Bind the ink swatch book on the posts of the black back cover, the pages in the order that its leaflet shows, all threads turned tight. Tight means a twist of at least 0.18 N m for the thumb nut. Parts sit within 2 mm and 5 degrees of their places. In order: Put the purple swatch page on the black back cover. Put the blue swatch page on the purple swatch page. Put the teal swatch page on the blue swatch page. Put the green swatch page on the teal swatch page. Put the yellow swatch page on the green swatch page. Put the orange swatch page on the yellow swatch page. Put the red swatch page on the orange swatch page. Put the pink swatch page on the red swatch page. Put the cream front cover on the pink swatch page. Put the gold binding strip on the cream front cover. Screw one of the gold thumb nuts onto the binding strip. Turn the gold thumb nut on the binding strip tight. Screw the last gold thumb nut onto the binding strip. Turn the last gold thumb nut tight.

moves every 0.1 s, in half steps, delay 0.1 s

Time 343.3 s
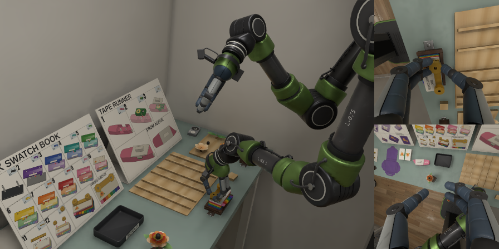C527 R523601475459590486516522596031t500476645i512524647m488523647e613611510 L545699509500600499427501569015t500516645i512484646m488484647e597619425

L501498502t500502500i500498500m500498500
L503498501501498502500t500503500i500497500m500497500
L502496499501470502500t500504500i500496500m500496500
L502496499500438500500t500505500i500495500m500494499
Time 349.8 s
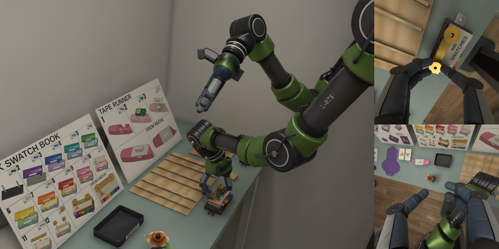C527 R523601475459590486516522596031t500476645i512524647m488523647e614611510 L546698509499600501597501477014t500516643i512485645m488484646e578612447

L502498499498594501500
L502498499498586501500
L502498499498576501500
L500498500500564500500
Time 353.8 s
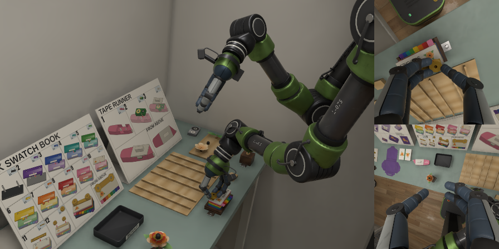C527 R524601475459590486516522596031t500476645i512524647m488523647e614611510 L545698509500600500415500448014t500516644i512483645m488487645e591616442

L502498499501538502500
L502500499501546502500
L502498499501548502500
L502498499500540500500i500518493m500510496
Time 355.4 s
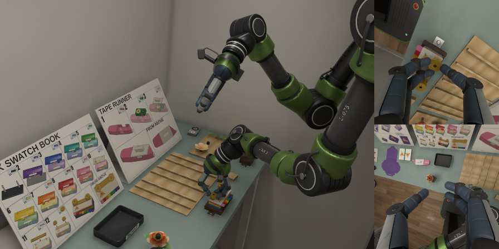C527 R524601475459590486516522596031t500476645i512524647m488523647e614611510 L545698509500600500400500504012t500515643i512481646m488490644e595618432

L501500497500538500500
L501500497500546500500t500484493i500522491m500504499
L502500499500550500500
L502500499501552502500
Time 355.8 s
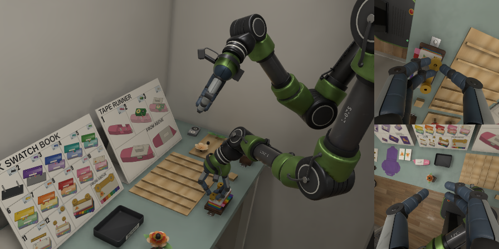C527 R524601475459590486516522596031t500476645i512524647m488523647e614611510 L545698509500600500403500525010t500514643i512481646m488493643e596619429

L501498497501550502500t500484493i500523490m500501500
L501498497501540502500
L501498497501530502500
L501498497500522500500i500525490m500499501
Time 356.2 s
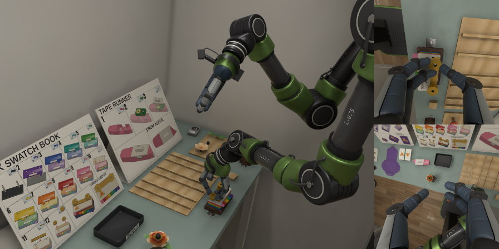C527 R524601475459590486516522596031t500476645i512524647m488523647e613611510 L545698509500600500412500547009t500514643i512480646m488494643e597619426

L502498499500500500500
hold
hold
hold
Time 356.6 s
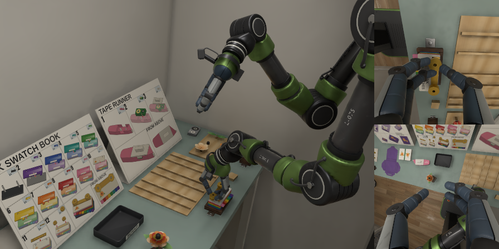C527 R523601475459590486516522596031t500476645i512524647m488523647e613611510 L545698509500600500414500551009t500514643i512480646m488494644e597619426

Li500526489
Lt500485494i500522491
Lt500493497i500512496
Lt500501500i500500501
Lt500501500i500499500m500499500
Lt500499500i500501500
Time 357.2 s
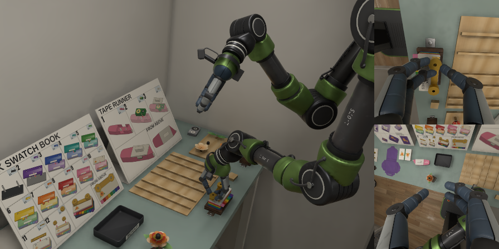C527 R523601475459590486516522596031t500476645i512524647m488523647e613611510 L545698509500600500414500550012t500515644i512479647m488494644e597619426

Lt500500499i500500499m500498500
Lt500502499i500498499m500496500
Lt500502500m500495501
Lt500501500i500499500m500496501
Lt500504501i500498500m500485502
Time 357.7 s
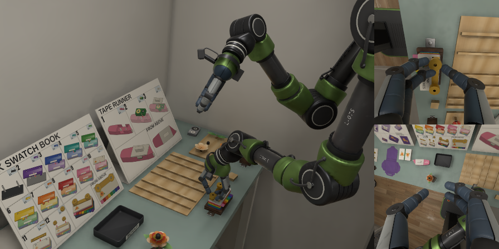C527 R523601475459590486516522596031t500476645i512524647m488523647e613611510 L545698509500600500414500551016t500517643i512477646m488492643e597619426

Lt500505502i500500501m500481503
Lt500505502m500481503
Lt500504501m500491501
Lm500500501
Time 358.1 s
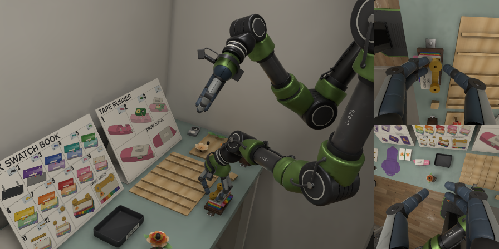C527 R523601475459590486516522596031t500476645i512524647m488523647e613611510 L545698509500600500414500551030t500522645i512476647m488473646e597619426

L501496502m500504500
hold
hold
L502498499
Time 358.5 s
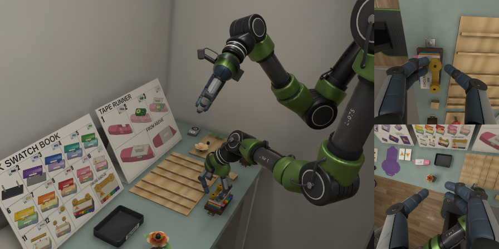C527 R523601475459590486516522596031t500476645i512524647m488523647e613611510 L545698509500600500414500551031t500524645i512477647m488476647e597619426

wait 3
L502498499500502500500
hold
L502496499500496500500
L502498499500470500500
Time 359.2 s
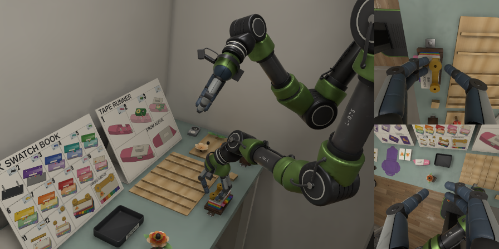C527 R523601475459590486516522596031t500476645i512524647m488523647e613611510 L545698509500600500414500551031t500524645i512477647m488476647e597619425

L503498496500438500500
L503500496499402498500
L501500497500376500500
L500500500498362501500
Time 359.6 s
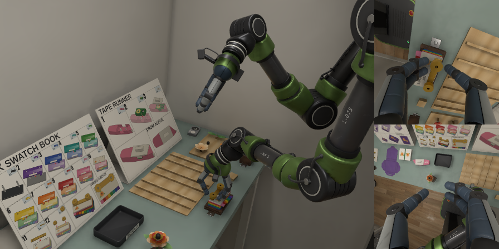C527 R523601474459590486516522596031t500476645i512524647m488523647e613611510 L545698508501600500401501517031t500524645i512477647m488476647e596619428

L502500499498356501500
L502500499498356501500
L503500496497358499500
L503498496497372499500
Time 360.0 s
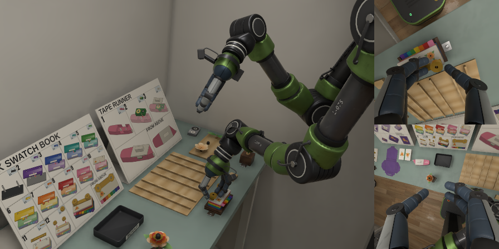C527 R523601475459590486516522596031t500476645i512524647m488523647e613611510 L545698509500600501420501440031t500524645i512477647m488476647e592616441

L503498496497392499500
L503498496497428499500
hold
hold
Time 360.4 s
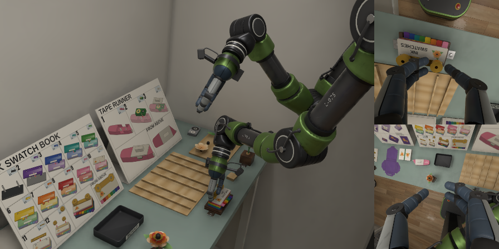C527 R523601475459590486516522596031t500476645i512524647m488523647e614611510 L545698508499600500466500406031t500524645i512477647m488476647e586612451

hold
hold
hold
Lt500497500i500505500m500504500
L501500502500502500500t500489500i500512500m500512500
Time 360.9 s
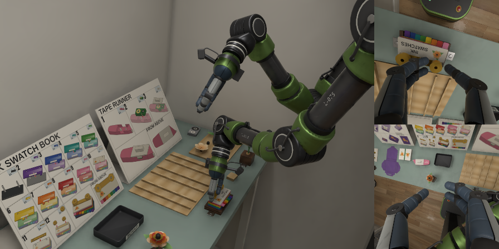C527 R524601475459590486516522596031t500476645i512524647m488523647e614611510 L545698508500600500469500405030t500524645i512477647m488476647e585612452

Lm500512500
Lt500496501i500506500m500505500
L502500499t500496498i500505498m500502499
Lt500487494i500511495m500508496
Lt500479490i500517493m500515494
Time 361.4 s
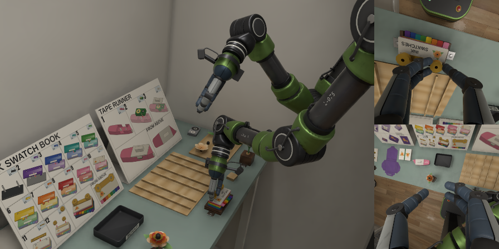C527 R524601475459590486516522596031t500476645i512524647m488523647e614611510 L545698508500600500468500405018t500519646i512484648m488484647e585612452

L502500499500502500500t500477489i500519492m500517493
L502500499500514500500
L502500499500530500500
L502500499500542500500i500519492
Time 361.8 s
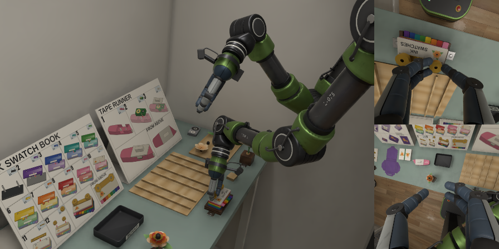C527 R523601475459590486516522596031t500476645i512524647m488523647e614611510 L545698508500600500466500406015t500517645i512484647m488486646e585612452

L502500499500546500500
L502500499500548500500
L502500499500548500500
L502500499500548500500
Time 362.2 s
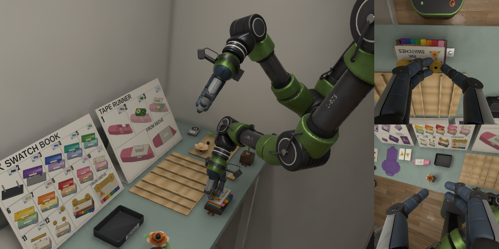C527 R524601475459590486516522596031t500476645i512524647m488523647e614611510 L545698508500600500447500415014t500516644i512484647m488487646e588613449

L502500499500548500500
L502498499500550500500t500480491i500520491m500513494
L502500499501548502500
L503500498501540502500
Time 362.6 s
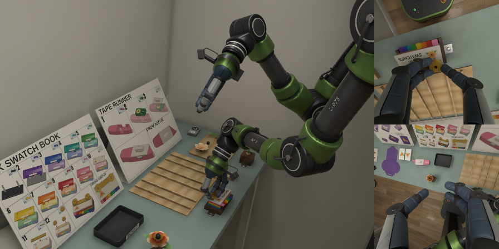C527 R523601475459590486516522596031t500476645i512524647m488523647e614611510 L544698509501600500424501435013t500516644i512484647m488488645e590615445

L503500498501530502500m500511495
L502498499500496500500
hold
hold
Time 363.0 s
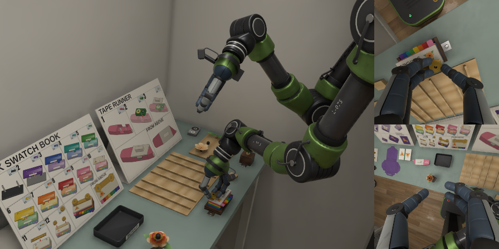C527 R524601475459590486516522596031t500476645i512524647m488523647e614611510 L545698509500600500414501448013t500516644i512484647m488488645e591616442

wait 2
Lt500485494i500516494m500509497
Lt500495498i500506498m500503499
Lt500501500i500499500m500499500
Lt500502500i500498500m500498500
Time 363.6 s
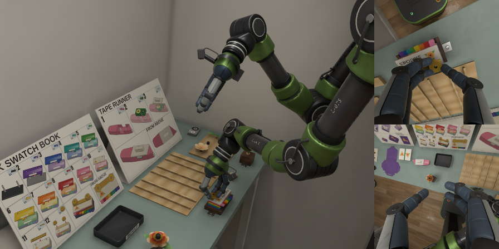C527 R523601475459590486516522596031t500476645i512524647m488523647e614611510 L544698509501600500418501443014t500516644i512483647m488488646e591615443

Lt500503500i500497500m500497500
Lt500503500i500496500m500496500
Lt500506500i500494499m500491500
Li500496499m500490500
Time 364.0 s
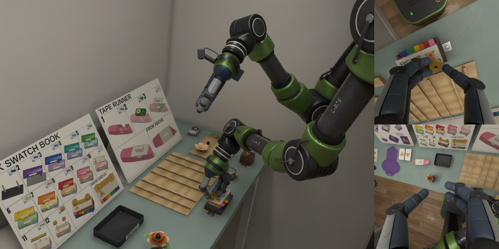C527 R523601475459590486516522596031t500476645i512524647m488523647e614611510 L544698509501600500418501443020t500520644i512481647m488485646e591615443

Lt500503501m500494501
hold
L502498499t500505501i500495500m500495500
L502484499t500514500i500486500m500487500
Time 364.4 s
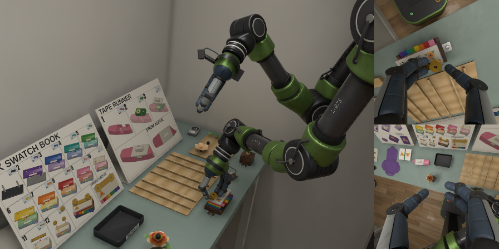C527 R524601475459590486516522596031t500476645i512524647m488523647e614611510 L545698509501600500418501443032t500525645i512476646m488476647e591615443

L502468499m500487500
L503454494505500504500t500509500
L504448486511500508500
L507458471525500516500
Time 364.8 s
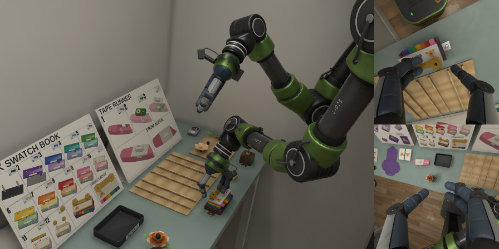C527 R523601475459590486516522596031t500476645i512524647m488523647e614611510 L544694509500600501418501443057t500538645i512464646m488464647e591616441

L509470454537500525500
L512478436545500532500
L514476422545502535500
L514470403532502528500
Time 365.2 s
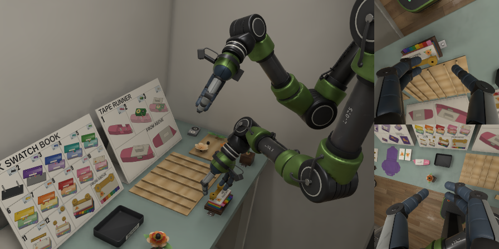C527 R523601475459590486516522596031t500476645i512524647m488523647e614611510 L545689503488598518417500444059t500539646i512463646m488463647e599619424

L516466388516502521500
L515464387504502511500
L513468396498500508500
L510476419496500505500
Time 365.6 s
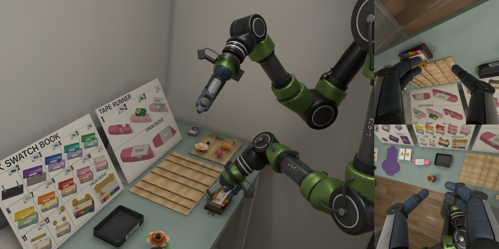C527 R524601474459590486516522596031t500476645i512524647m488523647e613611510 L547684488476592531417497444059t500539646i512463646m488463647e608618400

L507484443
L506490469497500502500
hold
hold
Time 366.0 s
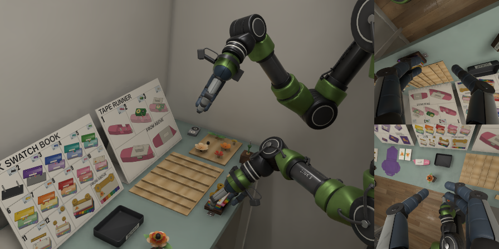C527 R523601474459590486516522596031t500476645i512524647m488523647e613611510 L548680475474592529417494445059t500539646i512463646m488463647e613615391

hold
hold
hold
hold
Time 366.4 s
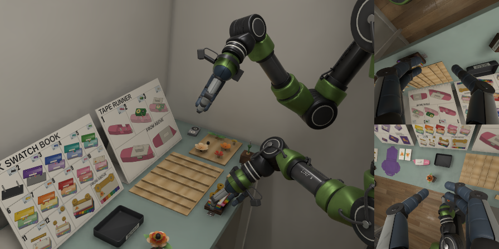C527 R523601474459590486516522596031t500476645i512524647m488523647e613611510 L549680474474592528417493445059t500539646i512463646m488463647e613615391

hold
hold
hold
hold
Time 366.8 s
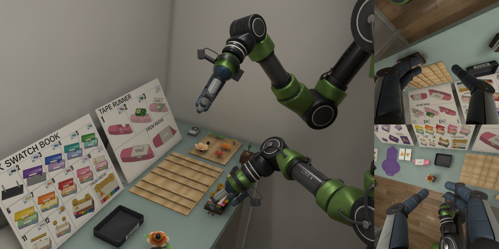C527 R523601474459590486516522596031t500476645i512524647m488523647e613611510 L549680474474592528417493445059t500539646i512463646m488463647e613615391

done
